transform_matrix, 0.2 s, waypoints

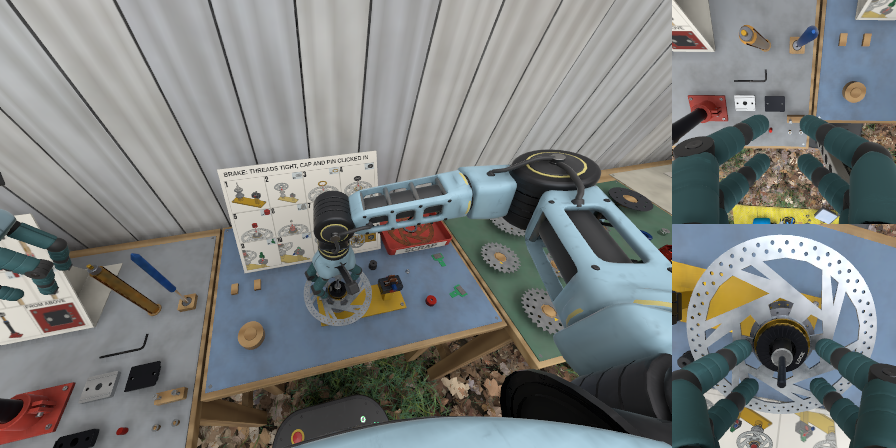R 387 -66 883, 0 0 -100, -24 97 0, 50, tips 18 -33 131, 19 33 131, -19 30 131, -19 -30 131. L 369 352 1098, 0 0 -100, 0 -100 0, 24, tips 19 20 131, 19 -20 131, -19 -20 131, -19 20 131. Base. Camera 129 -15 1391, 64 -14 -76, -21 -98 0
right matrix: -0.971 -0.241 -0.004 0.387 -0.241 0.971 0.002 -0.066 0.003 0.003 -1.000 0.883; gripper: 0.050; thumb: 0.018 -0.033 0.131; index: 0.019 0.033 0.131; middle: -0.019 0.030 0.131; ring: -0.019 -0.030 0.131
left matrix: 1.000 0.000 -0.002 0.369 0.000 -1.000 0.000 0.352 -0.002 0.000 -1.000 1.098; gripper: 0.024; thumb: 0.019 0.020 0.131; index: 0.019 -0.020 0.131; middle: -0.019 -0.020 0.131; ring: -0.019 0.020 0.131
base: 0.000 0.000 0.000

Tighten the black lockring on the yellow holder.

right matrix: -0.644 -0.765 0.003 0.380 -0.765 0.644 0.000 -0.055 -0.002 -0.003 -1.000 0.883; gripper: 0.048; thumb: 0.018 -0.032 0.131; index: 0.019 0.032 0.131; middle: -0.019 0.032 0.131; ring: -0.019 -0.032 0.131
left index: 0.019 -0.020 0.132; middle: -0.019 -0.020 0.132
